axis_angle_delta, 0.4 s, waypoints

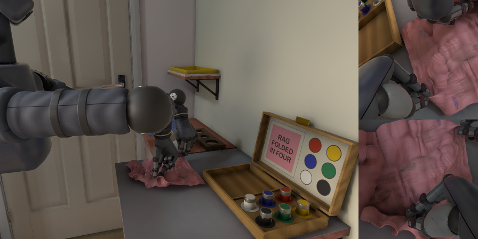R 456 -32 813, -37 -34 -86, 64 58 -50, 0, tips 14 39 126, 25 49 125, 7 51 126, -10 43 56, -22 42 51. L 585 99 824, -3 17 -98, -18 97 17, 0, tips 14 -40 125, 25 -50 126, 6 -51 125, -10 -43 56, -22 -42 51. Base. Camera 307 -790 1216, 28 92 -26, 96 -29 0

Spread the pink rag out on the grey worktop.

right position: -0.8 -0.8 -1.2; rotation: 0.68 -0.73 0.01 4.9; thumb: 0.2 1.9 -0.7; index: -0.3 -0.8 -0.4; middle: -0.1 -0.9 -0.5; ring: 0.0 0.0 0.0; little: 0.1 -0.1 0.0
left position: 0.0 0.0 -0.9; rotation: -0.98 -0.20 -0.03 1.3; thumb: 0.2 -1.8 -0.6; index: -0.3 0.8 -0.3; middle: -0.1 0.7 -0.4; ring: 0.0 0.0 0.0; little: 0.0 0.0 0.0
base: 0.0 0.0 0.0
